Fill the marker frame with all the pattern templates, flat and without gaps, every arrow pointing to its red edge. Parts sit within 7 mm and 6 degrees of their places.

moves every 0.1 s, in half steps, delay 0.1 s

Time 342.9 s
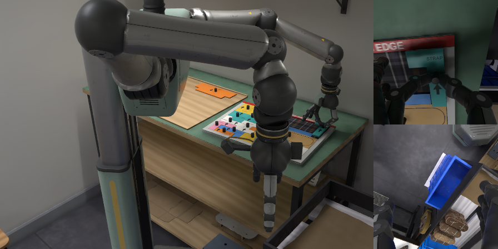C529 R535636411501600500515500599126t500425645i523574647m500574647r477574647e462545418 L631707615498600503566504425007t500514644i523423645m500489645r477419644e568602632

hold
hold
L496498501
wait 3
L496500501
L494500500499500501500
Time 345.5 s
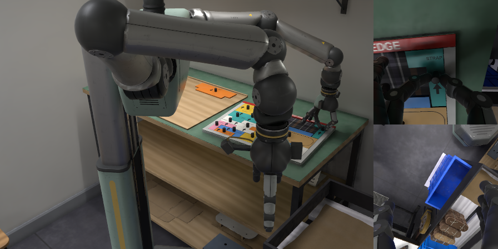C529 R535636411501600500515500599126t500425645i523574647m500574647r477574647e462545418 L631710615497600503566504425012t500515644i523423645m500486646r477419644e568604631

Lm500500499
Lt500505500i500498499m500496500r500499499
Lt500507500i500488494m500494500r500489493
Lt500506501i500483491m500494501r500486492
Lt500503501r500487491
L496484501i500487491r500488491
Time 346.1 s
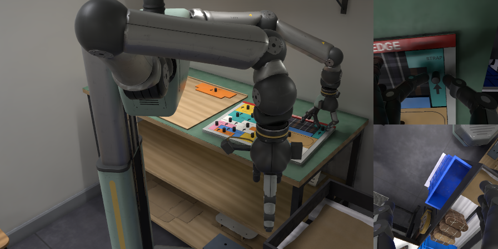C529 R535636411501600500515500599126t500425645i523574647m500574647r477574647e462545418 L631710615497600503566504425022t500521644i523413641m500481646r477411640e568604631

L496458501i500492493r500495495
L493450507500496500500i500493494r500491492
L483464517500486500500
L467482535500472500500i500497497
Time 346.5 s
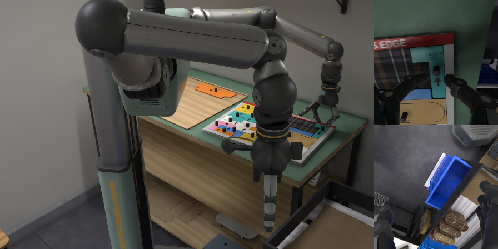C529 R535636411501600500515500599126t500425645i523574647m500574647r477574647e462545418 L630703615497600503567504426025t500522645i523401632m500480647r477404635e567600634

L448494555499458501500r500496496
L433498575497444500500i500499499r500496496
L420498587499432499500
L411498596500424500500r500496496
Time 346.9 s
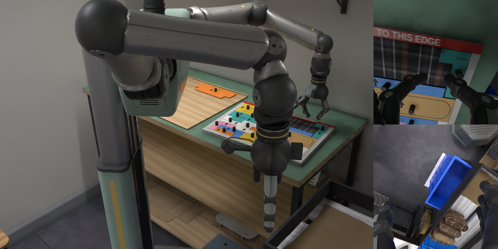C529 R535636411501600500515500599126t500425645i523574647m500574647r477574647e462545418 L621701626497600501586503450025t500522645i523398629m500480647r477401632e560598650

L411500596499422501500
L411500596499422501500
L413498594500424500500
L413498594500424500500r500496496
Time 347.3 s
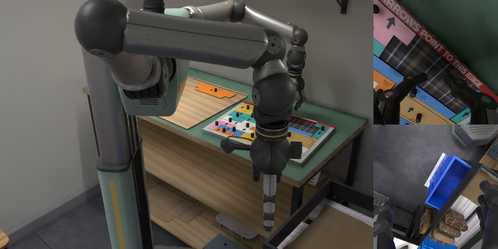C529 R535636411501600500515500599126t500425645i523574647m500574647r477574647e462545418 L602701647497600500600503506025t500522645i523398629m500480647r477401633e541599672

L412500593499424499500
L413500594499424499500
L413498594500424500500r500496496
L411498596501424501500
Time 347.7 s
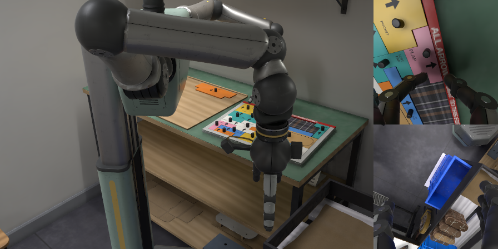C529 R535636411501600500515500599126t500425645i523574647m500574647r477574647e462545418 L583701668499600498580502560025t500522645i523398629m500480647r477402633e518600685

L413498594500424500500
L413500594500424500500
L413500594500424500500r500496496
Re501500499 L413498594501424501500e421500507
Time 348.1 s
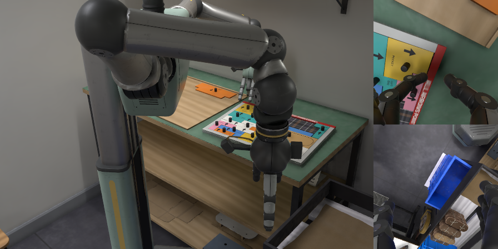C529 R535636411501600500515500599126t500425645i523574647m500574647r477574647e462545418 L563701689500600498534502594025t500522645i523398629m500480647r477402633e497598691

L411498596501424501500
L414500593500424500500
L413500594501426501500r500496496
L419498589503430500500e452504496
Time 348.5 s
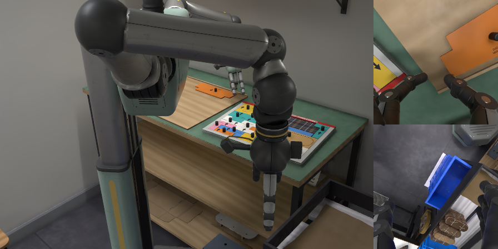C529 R535636411501600500515500599126t500425645i523574647m500574647r477574647e462545418 L544701710500600499476501597025t500522645i523398629m500480647r477402633e481598692

L429500579503438500500e465510498
L443506559500452500500
L462514539500468500500r500496496
L480514522503482500500
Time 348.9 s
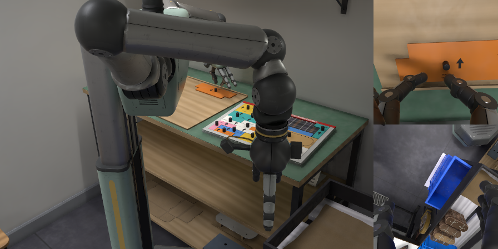C529 R535636411501600500515500599126t500425645i523574647m500574647r477574647e462545418 L529702727500600499435501576025t500522645i523398629m500480647r477402633e473599691

L491508508501494501500
L497500500
Lr500496496
hold
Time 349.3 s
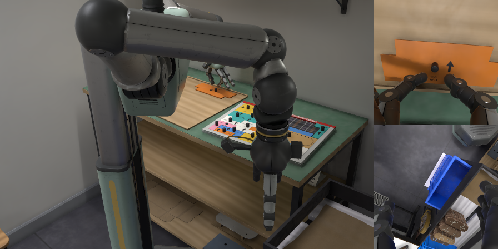C529 R535636411501600500515500599126t500425645i523574647m500574647r477574647e462545418 L526704730500600500429500570025t500522645i523398629m500480647r477403634e473599691

hold
hold
L500498497r500496497
hold
hold
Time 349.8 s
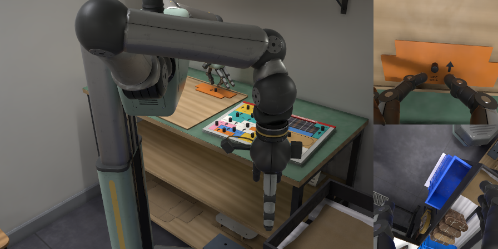C529 R535636411501600500515500599126t500425645i523574647m500574647r477574647e462545418 L526704729500600500429500570025t500522645i523398629m500480647r477403634e473599691

Lr500496496
hold
L499500499r500496497
L496508496
L494516494
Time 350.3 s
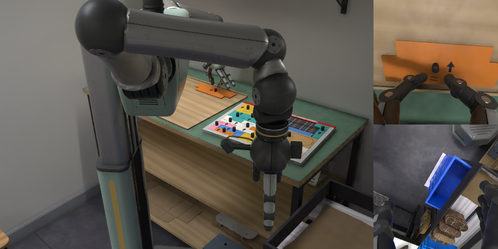C529 R535636411501600500515500599126t500425645i523574647m500574647r477574647e462545418 L527704729500600500429500570025t500522645i523398629m500480647r477400631e473599691

L496522496r500499499
L497524497
L496518498
L497512500
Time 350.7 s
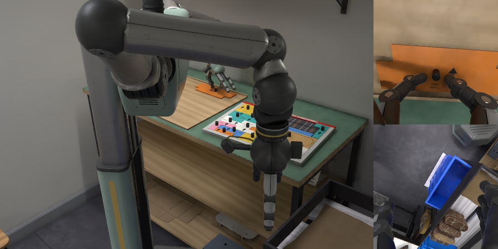C529 R535636411501600500515500599126t500425645i523574647m500574647r477574647e462545418 L526709729499600500429500570025t500522645i523398629m500480647r477398629e474600691

hold
hold
L499498499
Lt500497500m500503500
Lt500495500m500505500
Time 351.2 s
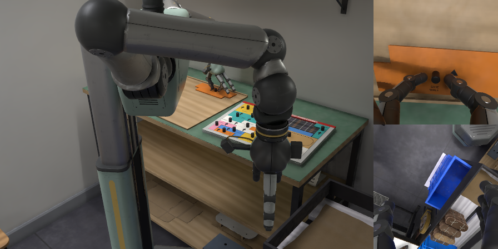C529 R535636411501600500515500599126t500425645i523574647m500574647r477574647e462545418 L526710729500600500429500570025t500522645i523398629m500480647r477398629e475600691

hold
Lt500495500m500505500
Lt500495500m500505500
Lt500495500m500505500
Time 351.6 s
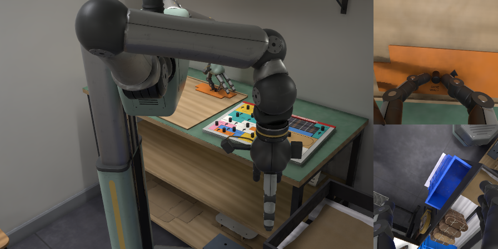C529 R535636411501600500515500599126t500425645i523574647m500574647r477574647e462545418 L526711729500600500429500570014t500517645i523398629m500485647r477398629e475600691

Lt500501500m500505500
Lt500496498i500501501m500507497
Lt500487494i500505504m500520490r500505504
Lt500478489i500506505m500530482r500506505
L497494500t500477489i500506505m500531482r500506505
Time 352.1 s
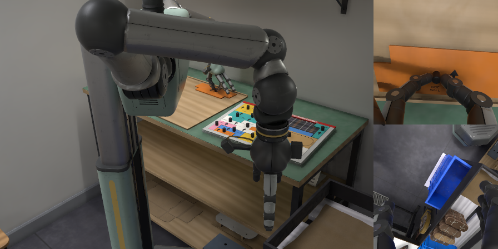C529 R535636411501600500515500599126t500425645i523574647m500574647r477574647e462545418 L526711729500600500429500570009t500515644i523400631m500489646r477400631e475600691

L499486499i500506505m500531482r500506505
L499474499i500506505r500506505
L499460499t500481491i500507505m500528484r500507505
L496454498t500487495i500507504m500520491r500507504
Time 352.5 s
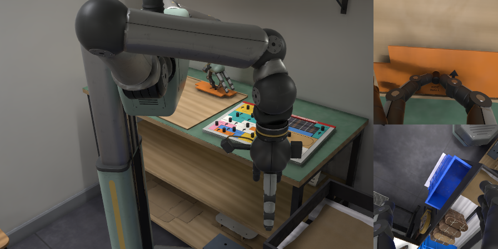C529 R535636411501600500515500599126t500425645i523574647m500574647r477574647e462545418 L526707729500600500429500570008t500514644i523407637m500489646r477406637e474600691

L496456498t500486494i500507504m500521490
L499468499t500484493i500507504m500524488r500505503
L499484499t500481491i500507504m500527485r500507504
Lt500479490i500507503m500530483r500507504
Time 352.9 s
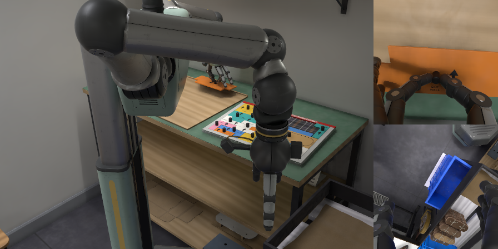C529 R535636411501600500515500599126t500425645i523574647m500574647r477574647e462545418 L526699729500600500429500570008t500514644i523415642m500489646r477414641e471598691

Lt500478489m500531481r500505502
Li500504501r500503501
L502492493500504500500t500479489i500502501r500502501e499508501
L512486483500514500500r500502501
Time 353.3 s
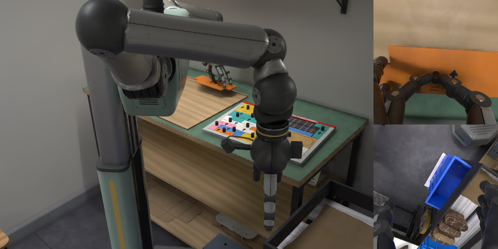C529 R535636411501600500515500599126t500425645i523574647m500574647r477574647e462545418 L526699728500600500429500570008t500514644i523422644m500489646r477420644e471597691

L526486467501532499500
L539492446501550499500
L554496429500566500500
L567496417500580500500
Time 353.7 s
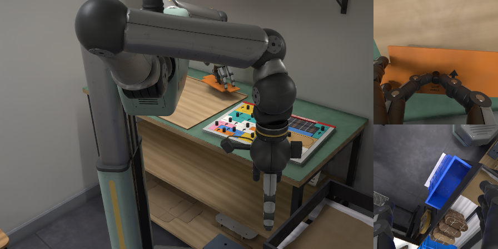C529 R535636411501600500515500599126t500425645i523574647m500574647r477574647e462545418 L533698720500600500453500588008t500513644i523422645m500489646r477422645e472597691

L571498410499586499500e544504505
L573498406499588499500
L573496406500590497500
L572496407500588497500
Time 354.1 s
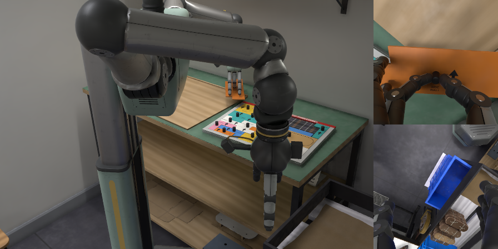C529 R535636411500600500515500599126t500425645i523574647m500574647r477574647e462545418 L550698700500600500517500599007t500513644i523423645m500489646r477422645e481597692

L571496410499588499500
L573496408499588499500
L573498408500588500500
L573498408500590500500
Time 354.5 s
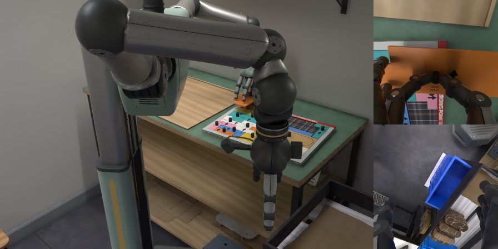C529 R535636411501600500515500599126t500425645i523574647m500574647r477574647e462545418 L566697680500600498575501566007t500513644i523423645m500489646r477422645e497597691

L571496410499588499500
L570496408499588499500
L570496411500586497500e596504464
L567498417501580499500e589498457
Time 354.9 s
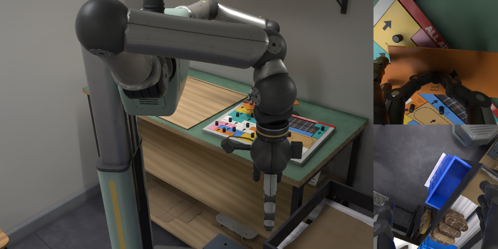C529 R535636411501600500515500599126t500425645i523574647m500574647r477574647e462545418 L583698660499600498600501503007t500513644i523423645m500489646r477422645e517600686

L560496426500572500500
L550498436500562500500
L539498449499552499500
L532498458499542499500
